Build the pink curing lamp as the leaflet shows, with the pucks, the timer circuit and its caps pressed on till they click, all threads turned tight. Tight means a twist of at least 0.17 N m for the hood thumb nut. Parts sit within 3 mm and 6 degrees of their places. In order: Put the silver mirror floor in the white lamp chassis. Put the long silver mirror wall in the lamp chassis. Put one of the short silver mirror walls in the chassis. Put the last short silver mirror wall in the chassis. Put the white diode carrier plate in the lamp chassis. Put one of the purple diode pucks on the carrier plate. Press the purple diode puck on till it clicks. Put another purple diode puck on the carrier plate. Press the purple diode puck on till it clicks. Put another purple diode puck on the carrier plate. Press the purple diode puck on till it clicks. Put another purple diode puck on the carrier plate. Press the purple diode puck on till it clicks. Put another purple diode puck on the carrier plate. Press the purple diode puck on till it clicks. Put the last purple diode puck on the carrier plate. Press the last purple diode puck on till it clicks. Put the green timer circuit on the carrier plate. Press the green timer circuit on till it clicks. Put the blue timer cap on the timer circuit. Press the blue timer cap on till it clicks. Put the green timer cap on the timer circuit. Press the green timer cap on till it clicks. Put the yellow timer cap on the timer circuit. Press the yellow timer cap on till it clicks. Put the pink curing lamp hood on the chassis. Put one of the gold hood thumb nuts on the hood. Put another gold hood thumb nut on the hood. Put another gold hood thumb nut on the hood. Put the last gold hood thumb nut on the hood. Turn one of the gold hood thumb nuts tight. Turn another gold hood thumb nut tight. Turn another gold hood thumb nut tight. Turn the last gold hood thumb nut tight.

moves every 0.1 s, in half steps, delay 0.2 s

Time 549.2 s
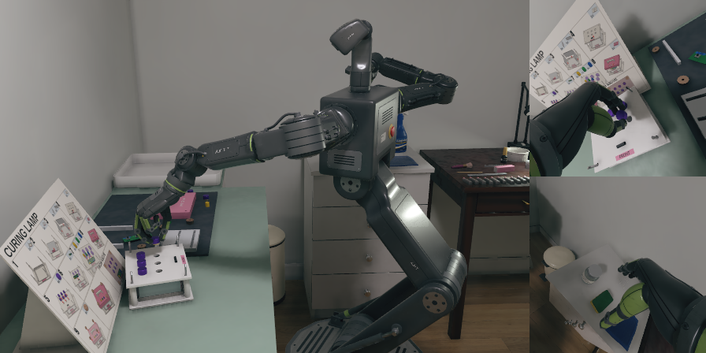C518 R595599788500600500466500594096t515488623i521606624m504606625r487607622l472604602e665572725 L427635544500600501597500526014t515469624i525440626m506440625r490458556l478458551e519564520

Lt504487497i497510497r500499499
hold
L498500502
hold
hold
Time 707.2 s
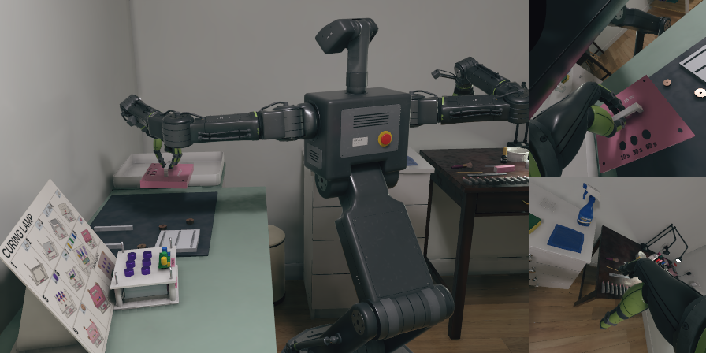C518 R682599728500600500536500593096t515488623i521606624m504606625r487607622l472604602e694571634 L417620660500600500400500499011t515467624i523442626m506441625r490457557l478459552e437578606

hold
hold
hold
B499500503
B497500513
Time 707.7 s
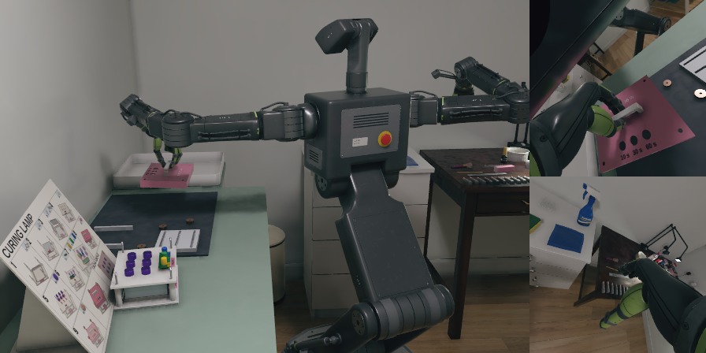C518 R682599728500600500536500593096t515488623i521606624m504606625r487607622l472604602e694571634 L417619660500600500400500499011t515467624i523442626m506441625r490457557l478459552e437578606

B494501528
B491501542
B488501553
B487501562
B485502569
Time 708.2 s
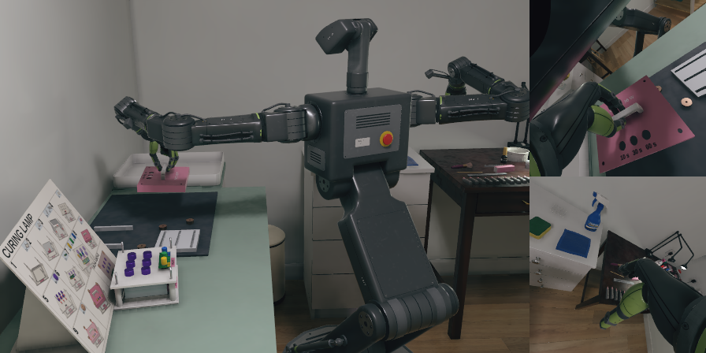C518 R673599736500600500527500596096t515488623i521606624m504606625r487607622l472604602e693571646 L415620642500600500401500489011t515467624i523442626m506441625r490457557l478459552e441578587

B484502572
B484502572
B485501569
B487501563
B489501554
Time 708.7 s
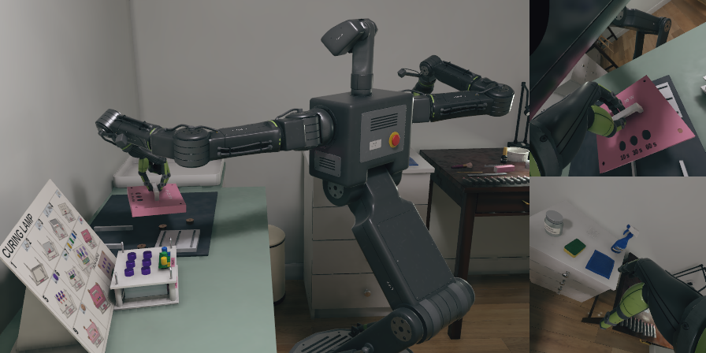C518 R643599751500600500501500600096t515488623i521606624m504606625r487607622l472604602e686571670 L419620592500600500407500463011t515467624i523442626m506441625r490457557l478459552e460578545

B491501543
B493501531
B496500516
hold
hold
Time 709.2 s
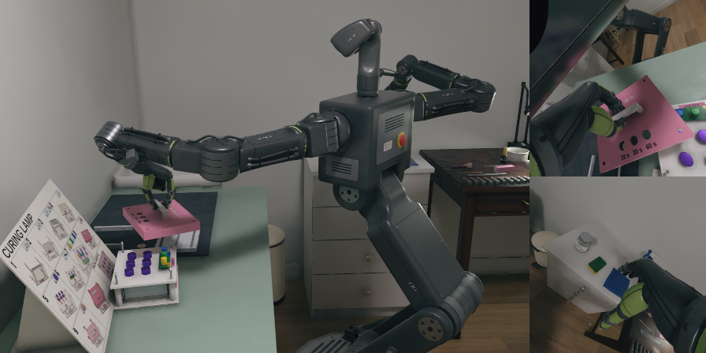C518 R623599756500600500484500599096t515488623i521606624m504606625r487607622l472604602e680571682 L429619562500600501415500448011t515467624i523442626m506441625r490457557l478459552e474578526

hold
hold
hold
L500498496500490500500
L499498492500478500500
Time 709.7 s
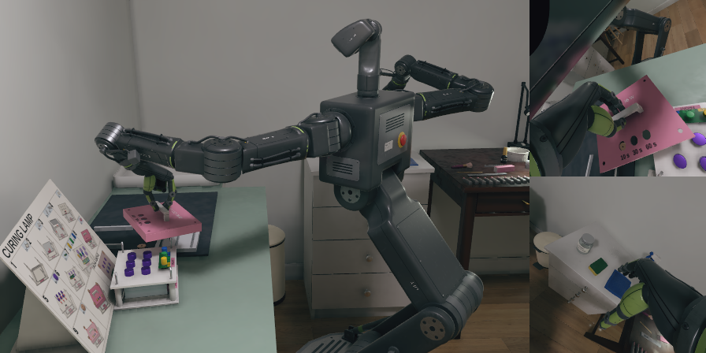C518 R623599757500600500484500599096t515488623i521606624m504606625r487607622l472604602e681571682 L429620563500600500415500448011t515467624i523442626m506441625r490457557l478459552e474578526

L497498486500470500500
L496496482500462500500
L496496478500454498500
L494498473502448498500
L494498471502442500500
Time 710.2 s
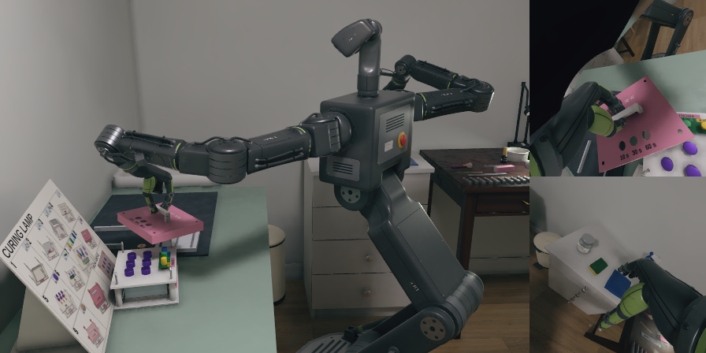C518 R623599757500600500484500599096t515488623i521606624m504606625r487607622l472604602e681571682 L428619559500600500431500427011t515467624i523442626m506441625r490457557l478459552e479578520

L495498469500438500500
L495498469500436500500
L493498469502434500500
L493496469502436500500
L493496469502436500500t501494499m499504498e553490468
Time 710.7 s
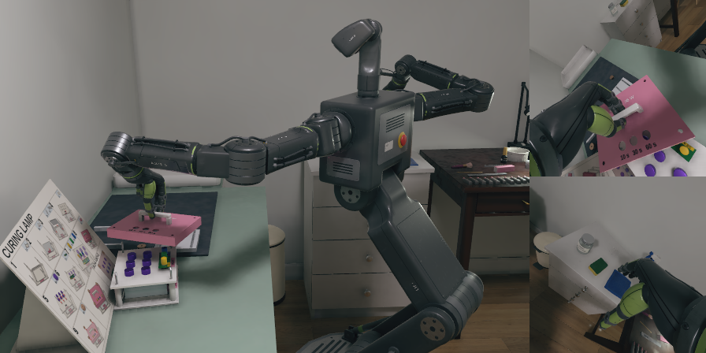C518 R623599756500600500484500599096t515488623i521606624m504606625r487607622l472604602e681571682 L427620550501600502482502402011t515467624i523442626m506441625r490457557l478459552e492574510

L495498469502436500500e555492471
L495498469502436500500e554488475
L494498471502436500500e552486478
L492498471500436500500
L493496469500434500500
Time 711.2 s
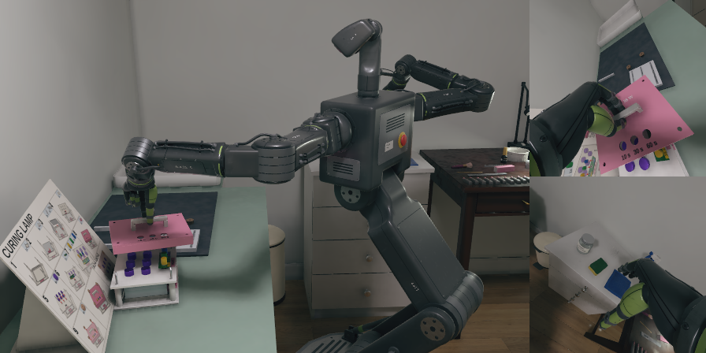C518 R623599756500600500484500599096t515488623i521606624m504606625r487607622l472604602e680571682 L425620541500600504543503410011t515467624i523442626m506442625r490457557l478459552e507571502

L493496469502434500500
L494496471502436502500
L494498471500436502500
L492498471500436500500
L492496473502438500500m500502499
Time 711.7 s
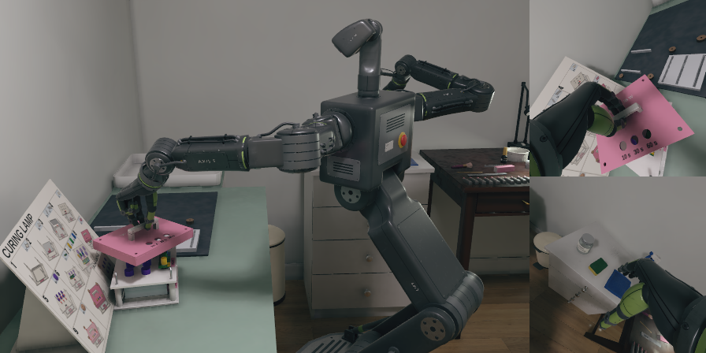C518 R623599756500600500484500599096t515488623i521606624m504606625r487607622l472604602e680571682 L423620533497600504587504451011t515467624i523442626m506442625r490457557l478459552e518562500

L494496475502444502500
L494498477500450502500e499462512
L496498482500458500500
L495498486500466500500
L497508490500476500500
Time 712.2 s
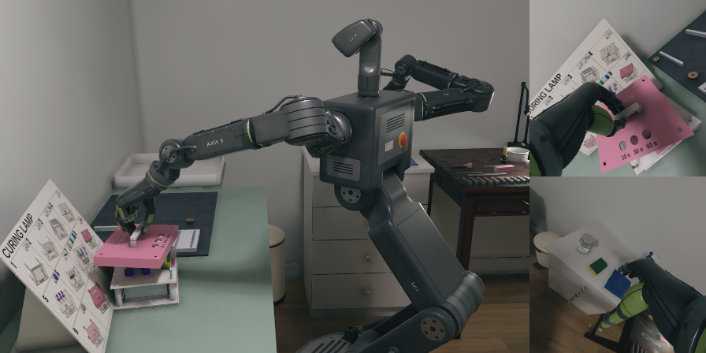C518 R623599757500600500484500599096t515488623i521606624m504606625r487607622l472604602e680571682 L422620525495600502600505502011t515467624i523442626m506442625r490457557l478459552e518550503

L498514496500486500500
L498512500500492500500
hold
L500500502
hold
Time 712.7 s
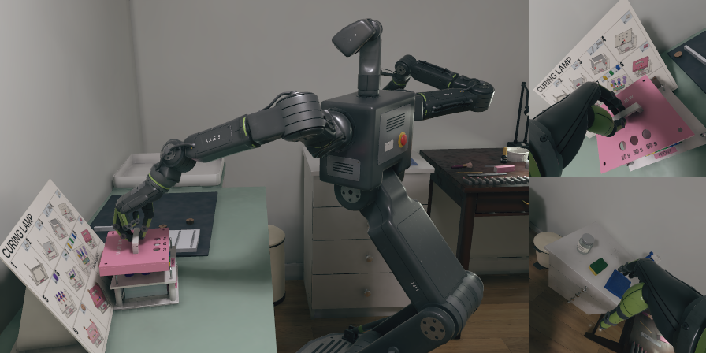C518 R623599757500600500484500599096t515488623i521606624m504606625r487607622l472604602e680571682 L421623523495600501598505518011t515467624i523442626m506441625r490457557l478459552e517550504

hold
hold
L501502512500502498500
L502504520
L502504522500504496500
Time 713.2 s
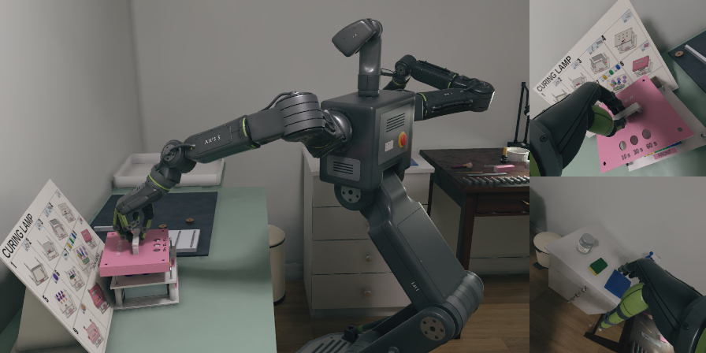C518 R623599757500600500484500599096t515488623i521606624m504606625r487607622l472604602e680571682 L421623523495600501598505518011t515467624i523442626m506441625r490457557l478459552e516550504

L500502518
L499502512
L499500506502500500500
hold
Lt499494498
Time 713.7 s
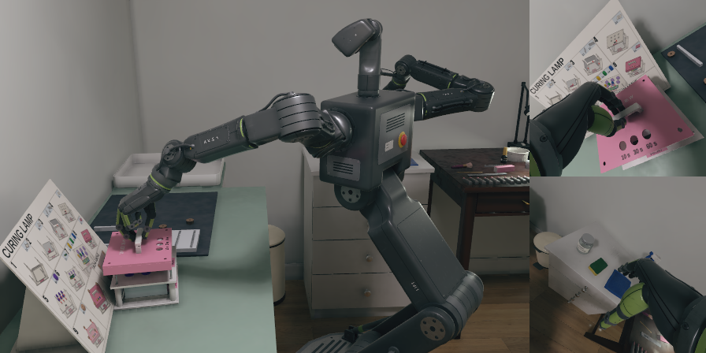C518 R623599757500600500484500599096t515488623i521606624m504606625r487607622l472604602e680571682 L422624527497600502599503516011t515467624i523442626m506441625r490457557l478459552e515550504

hold
hold
L501498508
L505498514
L507498517498498498500
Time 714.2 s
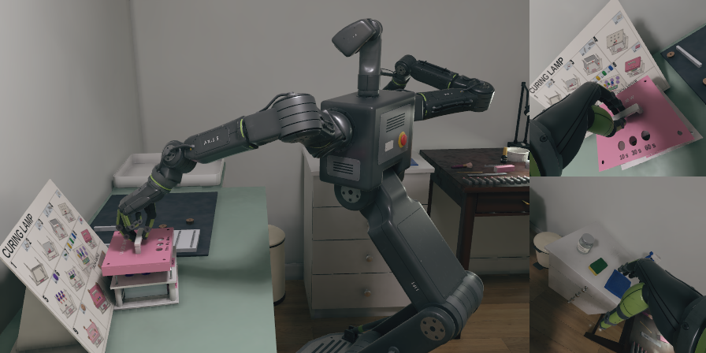C518 R623599757500600500484500599096t515488623i521606624m504606625r487607622l472604602e680571682 L422624527497600503599503516011t514467624i523442626m506441625r490457557l478459552e515550504

L505498516
hold
L499500506
L500506502t502494499i500503499
L500512502
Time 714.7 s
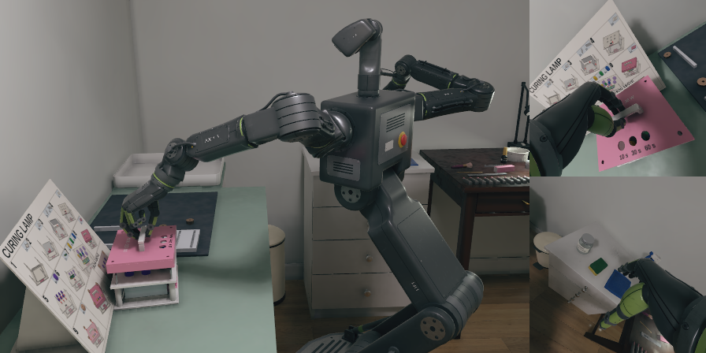C518 R623599757500600500484500599096t515488623i521606624m504606625r487607622l472604602e680571682 L423624530498600502599502517011t514467624i523442626m506441625r490457557l478459552e515550504

L500512502
L498512502
L498512502
L500512502
L500512502
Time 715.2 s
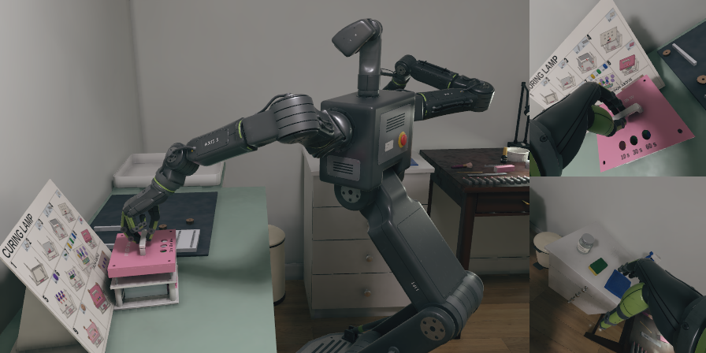C518 R623599757500600500484500599096t515488623i521606624m504606625r487607622l472604602e680571682 L423628530498600502599502517011t515467624i524442626m506441625r490457557l478459552e514551504

L498510502
L498506502
L500502502
hold
hold
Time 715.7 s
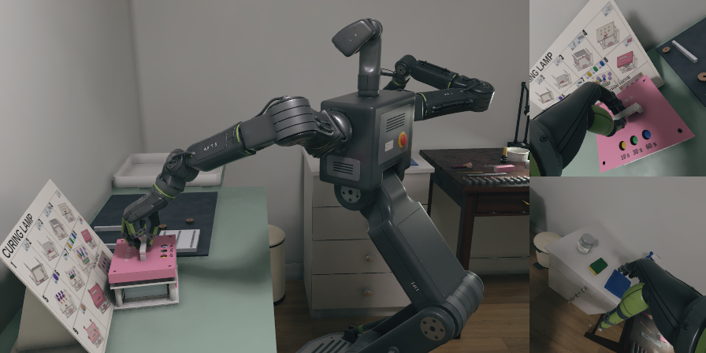C518 R623599757500600500484500599096t515488623i521606624m504606625r487607622l472604602e680571682 L423631530498600502599502517011t515467624i524442626m506441625r490457557l478459552e513552504

hold
L500504502
L500508502
L498510500
L498506500
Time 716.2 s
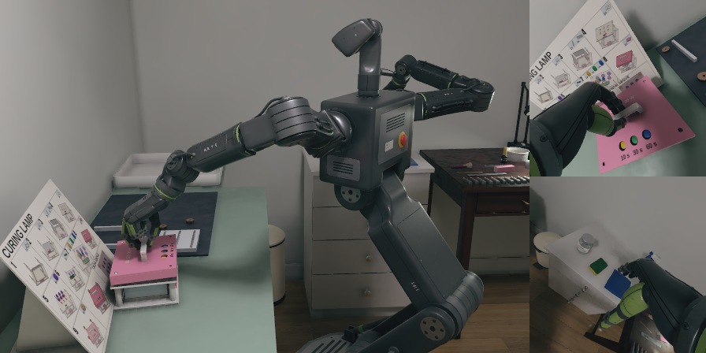C518 R623599757500600500484500599096t515488623i521606624m504606625r487607622l472604602e680571682 L424632531498600502599502517011t515467624i524442626m506441625r490457557l478459552e512552504

L498502502
L500502502
hold
Lt499494498i499504498m500502500
hold
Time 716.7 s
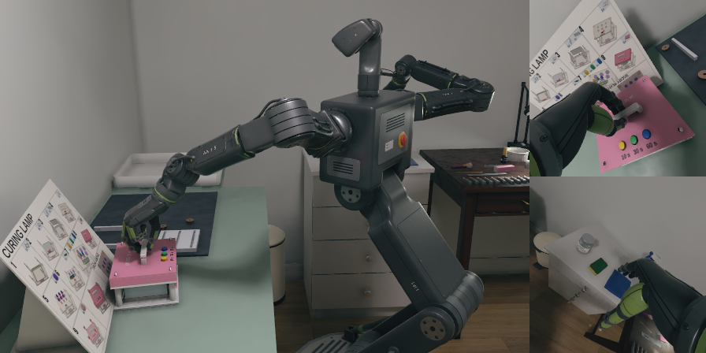C518 R623599757500600500484500599096t515488623i521606624m504606625r487607622l472604602e680571682 L423634531498600502599502517011t515467624i524442625m506441625r490457557l478459552e512553504

hold
L508498503t500490497i499506498m500505498
L520498504t501485495i499509497m500507497
L532498507r500500499l500499499
L543500510i498511496m500509496
L549500510
L549498512
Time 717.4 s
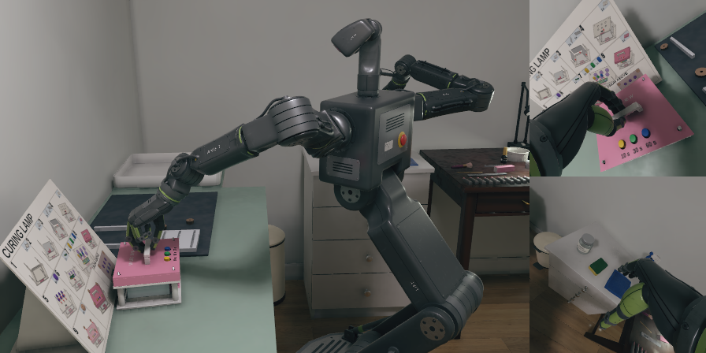C518 R623599756500600500484500599096t515488623i521606624m504606625r487607622l472604602e681571682 L428634531497600502599502517009t515465624i524441625m506441626r490457557l478458551e516551504

L547498512
L545498512
L545498512
L545498510
L545498510
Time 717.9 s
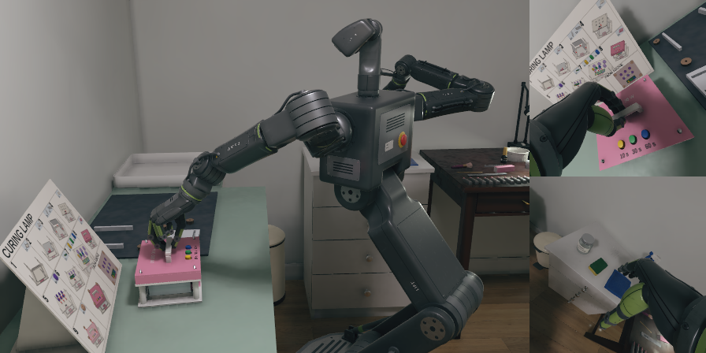C518 R623599756500600500484500599096t515488623i521606624m504606625r487607622l472604602e680571682 L441634533497600502599502517009t514465624i524442625m507441626r490457556l478458551e526548503

L545498510
L537498509
L525500508t501490497i499507498m499507497
L512500505t500496499i500502499m500502499
Lt500501500i500499500m500499500
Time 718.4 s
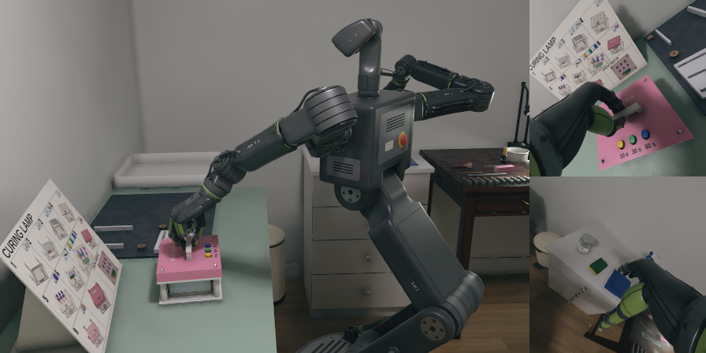C518 R623599757500600500484500599096t515488623i521606624m504606625r487607622l472604602e680571682 L452633535497600502599502517009t514465624i524442625m507441626r490457556l478458551e534547503

Lt500503500i500497500m500497500
L500500502t500505500i500495500m500495500
Lt500508500i499492499m500492499r500501502l501502502
Lt501506501i500494500m500494500r500502506l500501502
Lt501503500m500497500r500500505l501502505
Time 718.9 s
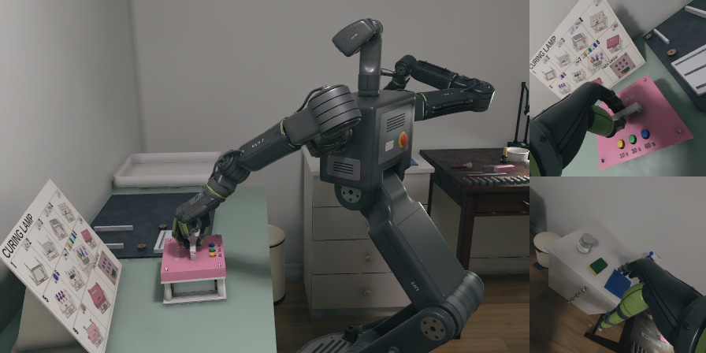C518 R623599757500600500484500599096t515488623i521606624m504606625r487607622l472604602e680571682 L453634535498600502599502517018t514469624i524437625m507436626r490458556l478458551e534547503

L498496502r500501503
L498482502r500500502
L498470502498500498500r500500502l500500502
L498466502r500500502l500500502
L498470502498500498500r500500502
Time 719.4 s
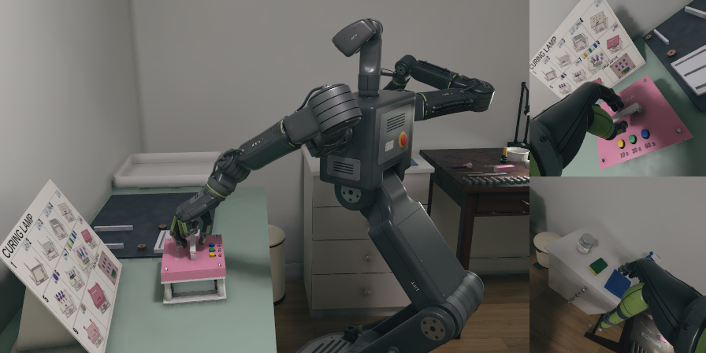C518 R623599757500600500484500599096t515488623i521606624m504606625r487607622l472604602e680571682 L453631535498600502599502517027t515474624i524432625m507432625r490459562l479461556e535544504

L498482500498500498500r500500502l500500502
L498494500r500500502
L498498500r500501501
Lr500501501
hold
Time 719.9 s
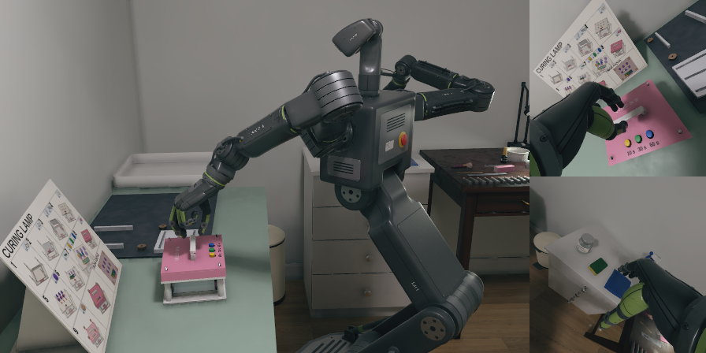C518 R623599757500600500484500599096t515488623i521606624m504606625r487607622l472604602e680571682 L453626535500600500599500517027t515474624i524432625m507432625r490460566l478461559e535540506

hold
L476500524500494500500t500505501i500496500m500496500
L452500548500486500500
L430502568500480498500t500504500
L417502579500476500500
L410502589500472500500
L406500592500472500500e357606532
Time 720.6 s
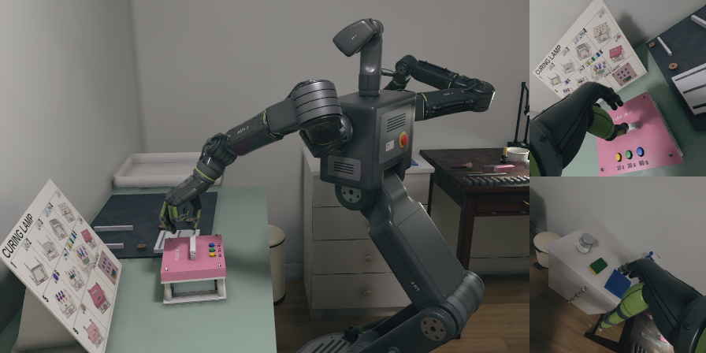C518 R623599757500600500484500599096t515488623i521606624m504606625r487607622l472604602e680571682 L442626547500600501596500528035t515478624i524428625m507428625r490460566l478461559e514549505

L406500592500472500500e361634550
L410504591500472500500e373644573
L418516585500474500500
L431536574498478500500
L455556550498486502500
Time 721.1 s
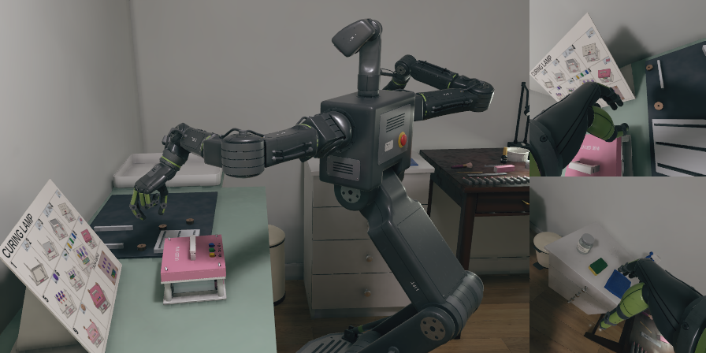C518 R623599757500600500484500599096t515488623i521606624m504606625r487607622l472604602e680571682 L417627571500600501585499553036t515478624i524428625m507428625r490460566l478461559e478583521

L478572526500492502500
L491568507
L498552502
L500528500
hold
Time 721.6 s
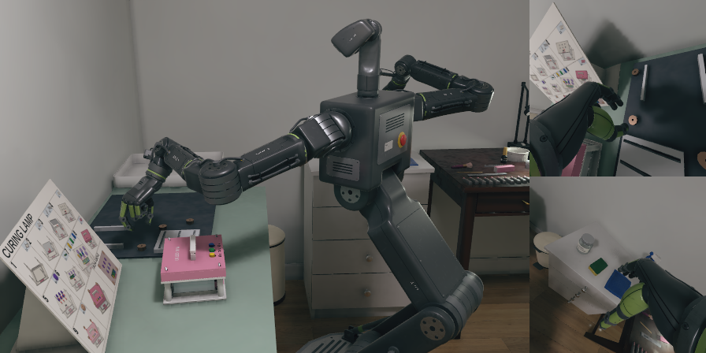C518 R623599757500600500484500599096t515488623i521606624m504606625r487607622l472604602e681571682 L409643580500600501579499561036t515478624i524428625m507428625r490460566l478461559e472595531

hold
hold
L500500500
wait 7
L500520498498498500500
L500538496498496500500
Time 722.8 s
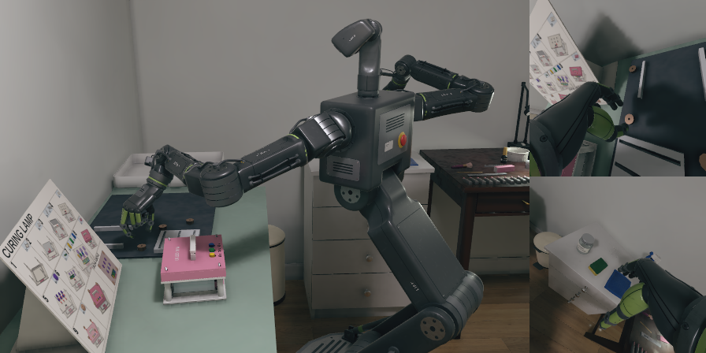C518 R623599757500600500484500599096t515488623i521606624m504606625r487607622l472604602e680571682 L409645580500600501579499561036t515478624i524428625m507428625r490460566l478461559e473595531

L500540498
L498532500
L498528500
L500524500
hold
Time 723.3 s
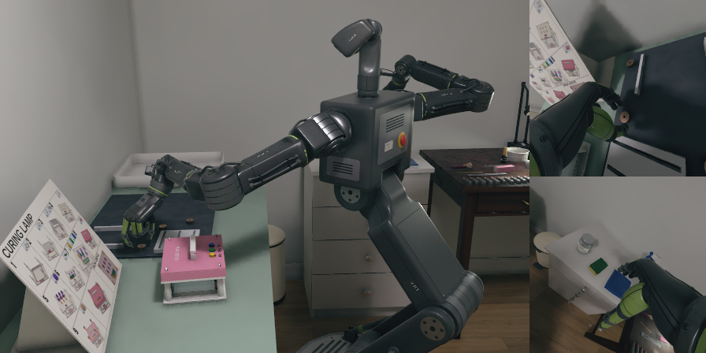C518 R623599757500600500484500599096t515488623i521606624m504606625r487607622l472604602e680571682 L409654580500600500578500562036t515478624i524428625m507428625r490460566l478461559e473598532

L500504502
hold
Lt500495500i500505500m500505500
hold
Lt500495500i500505500m500505500
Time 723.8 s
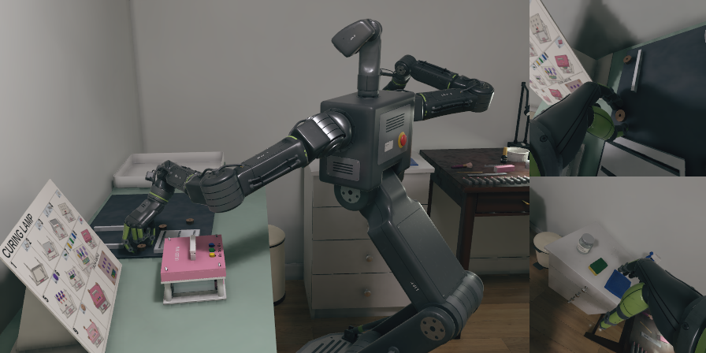C518 R623599757500600500484500599096t515488623i521606624m504606625r487607622l472604602e681571682 L409657580500600500578500562035t515478624i524428625m507428625r490460566l478461559e473599533

Lt500496500i500505500m500506500
Lt500496500i500505500m500505500
Li500505500m500506500
Lt500499500i499506500m500506500
Lt500498499i499502499m500502499
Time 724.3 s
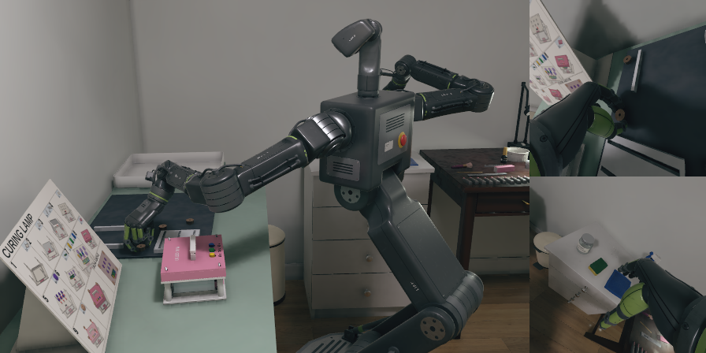C518 R623599757500600500484500599096t515488623i521606624m504606625r487607622l472604602e681571682 L409657580500600500578500562020t515472624i524436626m507437626r490460566l478461559e473599533

Lt501490498i499503499m499503498r500500498l501500499
Lt502482495i499505498m499505497r500500497l501500497
L500496500t502482495i499507498m499507497r500500497
L500490500t501483495i499510497m500508497r500500497l501500497
L500478500r500500497
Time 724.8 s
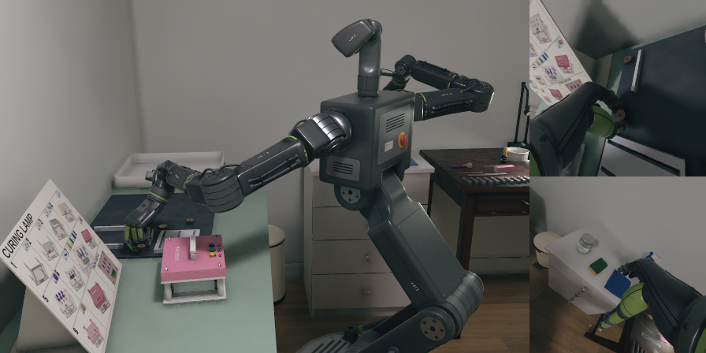C518 R623599757500600500484500599096t515488623i521606624m504606625r487607622l472604602e681571682 L409657580500600500578500562017t515470624i524438626m506439625r490460564l479461557e473599532

L500462500i498510497r500500497l500500498
L500442500r500500497l500500498
L498422502
L500414500r500499497l500499498
L500416500
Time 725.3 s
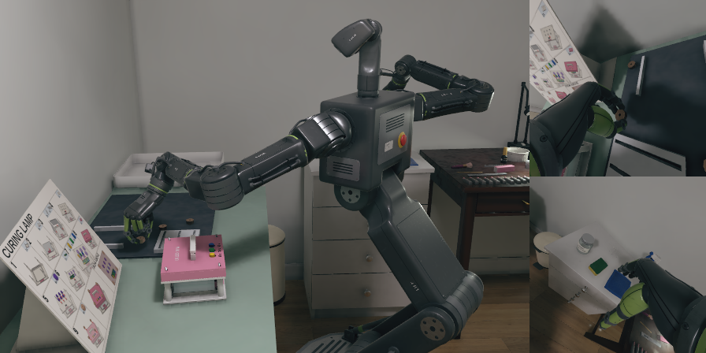C518 R623599757500600500484500599096t515488623i521606624m504606625r487607622l472604602e681571682 L409646580500600500578500562016t515470624i524438626m506439625r490460560l479461554e472595531

L500428500
L500444502r500499499l500499499
L500466502e496486502
L498484502
L498496500r499499499l500499499
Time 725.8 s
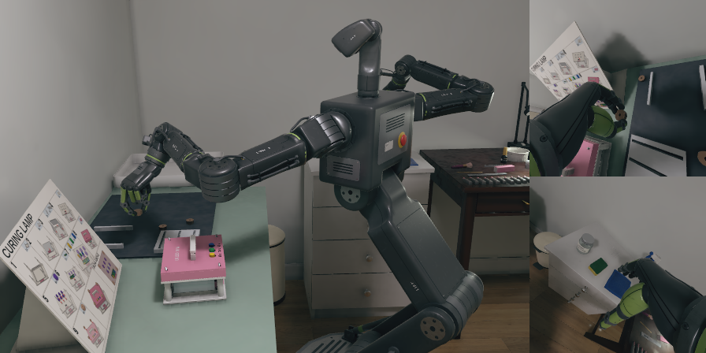C518 R623599757500600500484500599096t515488623i521606624m504606625r487607622l472604602e681571682 L409627580500600500578500562016t515470624i524438626m506439625r490459557l478459552e471591532

hold
hold
hold
L511498487502510500500
L524498474500522500500
L537498461500532500500
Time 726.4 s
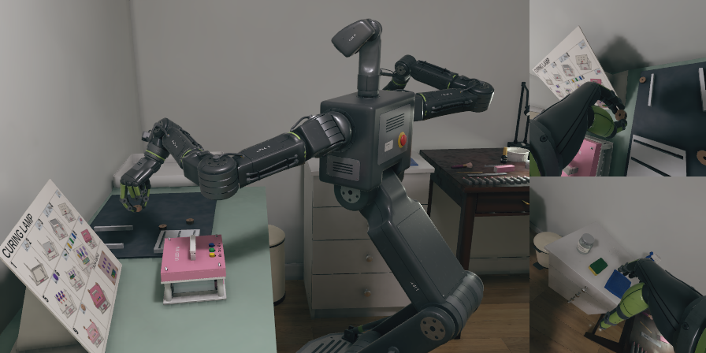C518 R623599757500600500484500599096t515488623i521606624m504606625r487607622l472604602e681571682 L409626580500600501579500561016t515470624i524438626m506439625r490458556l478458551e472589530

L546498454500540500500
L557498443500550500500
L566500435500556500500
L574498430500562498500
L576498428500564498500
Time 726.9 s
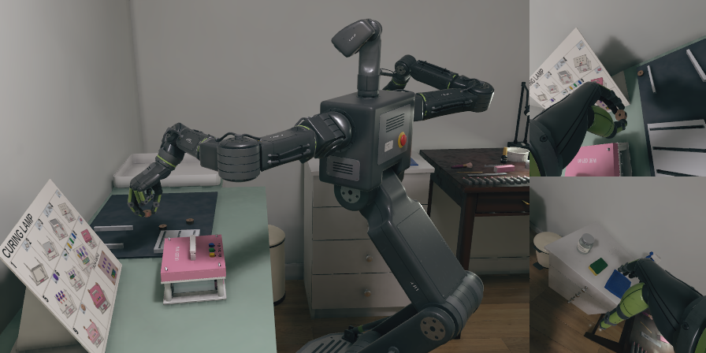C518 R623599757500600500484500599096t515488623i521606624m504606625r487607622l472604602e680571682 L421626566499600500596501528016t515470624i524438626m506439625r490458556l478458551e494563510

L564498437502554500500e610426485
L548500450502544498500e578448499
L540502457500538498500e555448511
L538500457500536500500t500483495r500499499e552466506
L536498459500534500500e560514483
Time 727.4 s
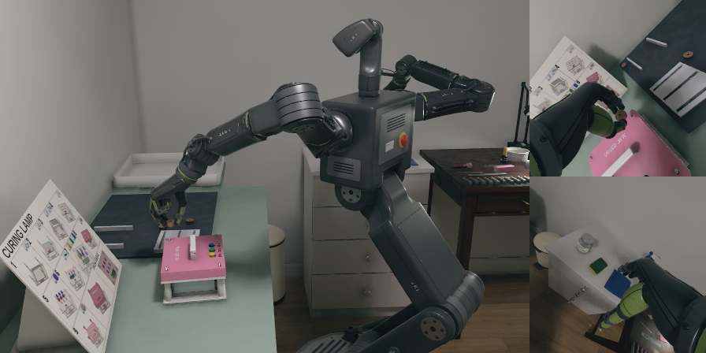C518 R623599757500600500484500599096t515488623i521606624m504606625r487607622l472604602e680571682 L439626550501600501598499478016t515470624i524438626m506439625r490458556l478458551e520541507

L537498461500534500500e567558466
L539500463500536500500
L546500456500540500500
L557500443498552498500
L564500437498560498500
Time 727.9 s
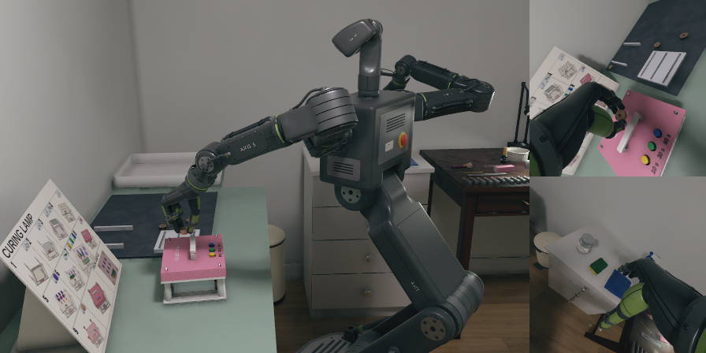C518 R623599757500600500484500599096t515488623i521606624m504606625r487607622l472604602e680571682 L450626538500600501585501448016t514470624i524438626m506439625r490457556l478458551e538554500

L563500439500558500500
L557500445500552500500
L546498454498542500500
L535504463498532498500
L522516476498522498500
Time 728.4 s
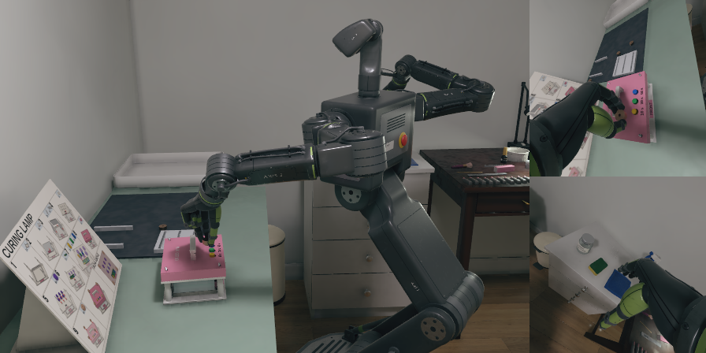C518 R623599757500600500484500599096t515488623i521606624m504606625r487607622l472604602e680571682 L466626522499600501550502413016t514470624i524438626m506439625r490457556l478458551e550570498

L511522487498512498500
hold
hold
L498500500
hold
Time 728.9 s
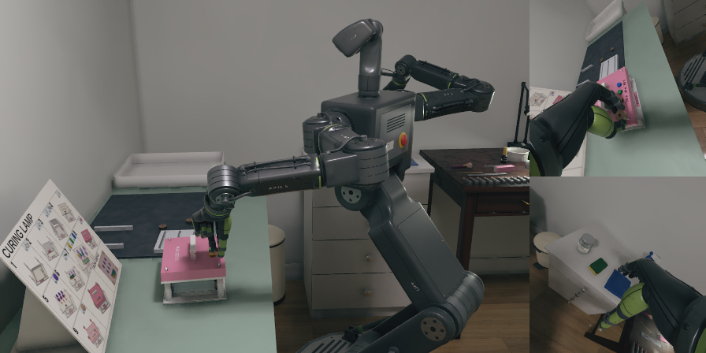C518 R623599757500600500484500599096t515488623i521606624m504606625r487607622l472604602e680571682 L471629517500600501537501407016t514470624i524438626m506439625r490457556l478458551e550572498

hold
Lt503483495
hold
L498498502500502500500
hold
hold
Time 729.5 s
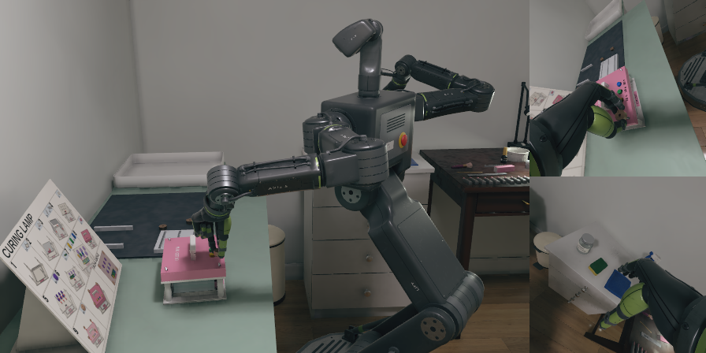C518 R623599757500600500484500599096t515488623i521606624m504606625r487607622l472604602e680571682 L471629517500600501537501407016t515470624i524438626m506439625r490457556l478458551e550572498

L498506504
L498514504
L498516504
L498514502
L498508500
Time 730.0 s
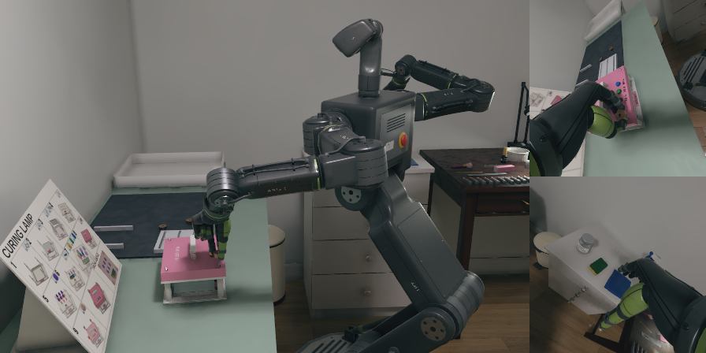C518 R623599757500600500484500599096t515488623i521606624m504606625r487607622l472604602e680571682 L470632517500600501537501407016t515470624i524438626m506439625r490457556l478458551e549573498

hold
hold
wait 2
L500500502500498500500
L500504500
L500510500
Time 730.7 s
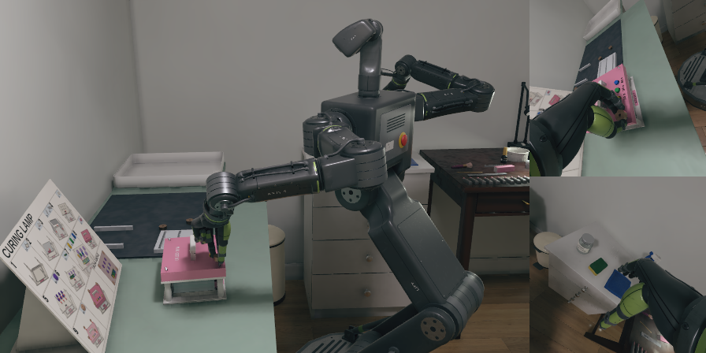C518 R623599757500600500484500599096t515488623i521606624m504606625r487607622l472604602e680571682 L470633517500600501537501407016t515470624i524438626m506439625r490457556l478458551e549574498

L500512502
L498508502
hold
hold
hold
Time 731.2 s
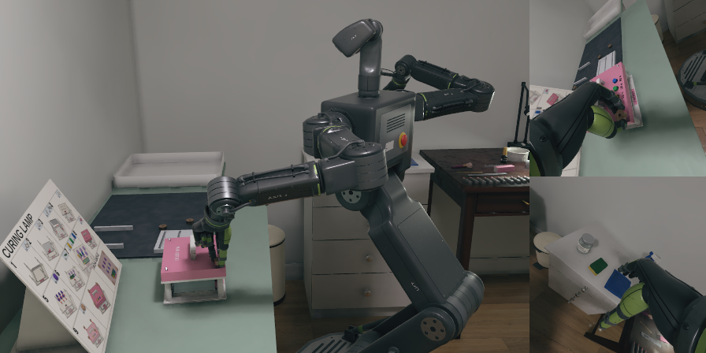C518 R623599757500600500484500599096t515488623i521606624m504606625r487607622l472604602e680571682 L470635517500600501537501407016t515470624i524438626m506439625r490457556l478458551e549575498

L500500502498520500500
L500500502498544500500
L500500502500568500500t501483495
L500500502500586500500
L500500502498594500500
